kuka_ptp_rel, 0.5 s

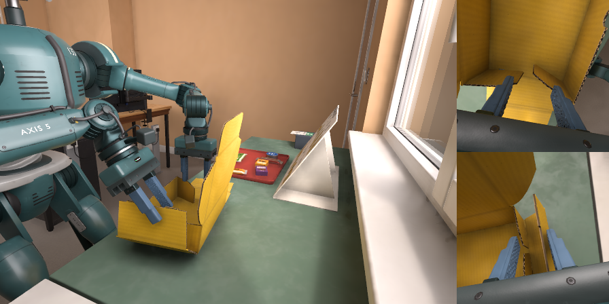R joints 65 41 -79 121 38 -84 74, 476 -123 116, 57 5 -82, 6 -100 -1, 41. L joints 71 35 -81 101 75 -90 -25, 445 123 79, 0 -2 -100, -100 -1 0, 56. Torso joints 353. Base. Camera 723 -514 380, -26 92 -30, 96 28 3

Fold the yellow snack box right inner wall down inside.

R: PTP_REL {A1 -0.29, A2 1.67, A3 0.30, A4 0.23, A5 0.26, A6 1.11, A7 -0.94}
L: GRIP(57.6)
